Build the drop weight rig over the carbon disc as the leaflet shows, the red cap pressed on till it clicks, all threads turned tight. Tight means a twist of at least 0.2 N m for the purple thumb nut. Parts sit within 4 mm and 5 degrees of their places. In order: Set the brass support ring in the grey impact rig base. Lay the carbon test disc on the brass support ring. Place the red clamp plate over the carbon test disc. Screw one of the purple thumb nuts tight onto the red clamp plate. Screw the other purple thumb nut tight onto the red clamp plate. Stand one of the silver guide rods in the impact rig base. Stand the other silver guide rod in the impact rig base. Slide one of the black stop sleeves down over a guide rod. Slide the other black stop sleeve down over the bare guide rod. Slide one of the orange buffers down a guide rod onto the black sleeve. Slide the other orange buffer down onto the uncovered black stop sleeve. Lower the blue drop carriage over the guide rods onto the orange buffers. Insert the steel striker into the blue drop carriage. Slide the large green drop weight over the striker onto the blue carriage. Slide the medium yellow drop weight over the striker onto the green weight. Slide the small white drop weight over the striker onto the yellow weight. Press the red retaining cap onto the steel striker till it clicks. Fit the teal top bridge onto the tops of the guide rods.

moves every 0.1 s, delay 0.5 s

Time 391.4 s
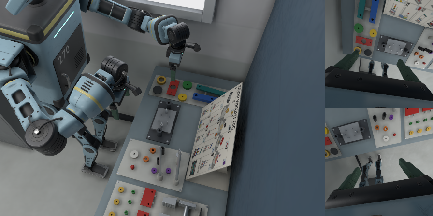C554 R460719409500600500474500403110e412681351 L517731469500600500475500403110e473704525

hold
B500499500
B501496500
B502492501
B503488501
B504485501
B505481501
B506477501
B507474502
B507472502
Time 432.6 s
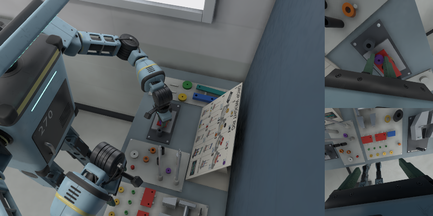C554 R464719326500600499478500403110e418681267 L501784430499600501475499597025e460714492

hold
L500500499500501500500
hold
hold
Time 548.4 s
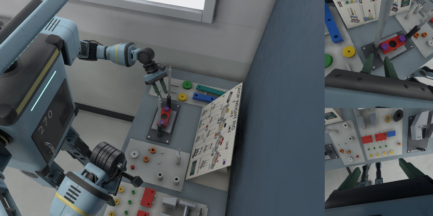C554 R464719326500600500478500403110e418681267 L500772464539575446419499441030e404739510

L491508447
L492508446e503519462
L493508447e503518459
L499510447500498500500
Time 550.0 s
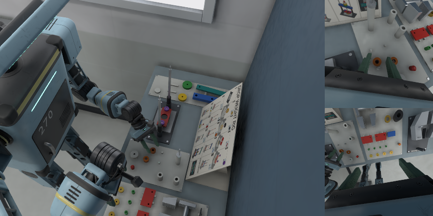C554 R464719326500600499478500402110e418681267 L491787394544574450426500433042e403759464

L499516500
L500513500
hold
hold
L500500500
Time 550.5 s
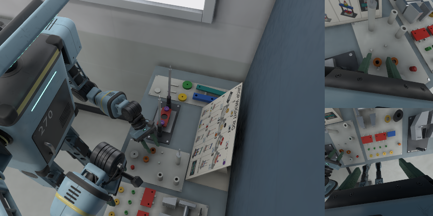C554 R464719326500600500478500403110e418681267 L491788395545574450426500433042e403759464

L499501500501500500476
hold
hold
hold
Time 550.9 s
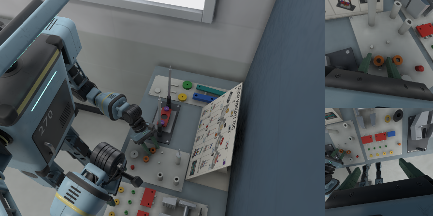C554 R464719326500600500478500403110e418681267 L491793395545574450426500433042e402759464

hold
hold
L500495501500500501490
L499487501500501501500
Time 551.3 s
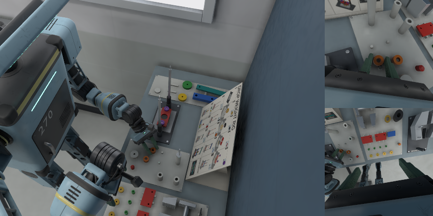C554 R464719326500600499478500403110e418681267 L491793395545575451426500433027e402759464

L495479506500504500500
L489472514500509499500
L484465520499513500500e504494531
L482459524499515500500e508491534
L484456524500515500500e512489534
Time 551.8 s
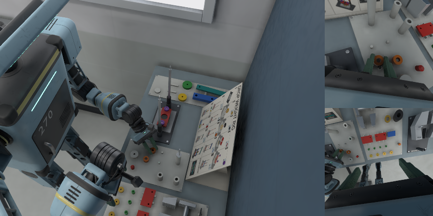C554 R464719326500600500478500403110e418681267 L491793395544575451426500433026e402759464

L486455523500514501500e517488531
L490452522500512501500e521487526
L494451520500510500500e524487521
L497449519500508500500e527486517
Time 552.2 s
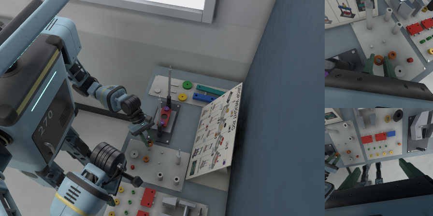C554 R464719326500600500478500402110e418681267 L486779401537574444417500444025e404757476

L498449518500507500500e530485513
L501449516500507500500e534484509
L504448514500506500500e538480509
L507447512500505500500e542470516
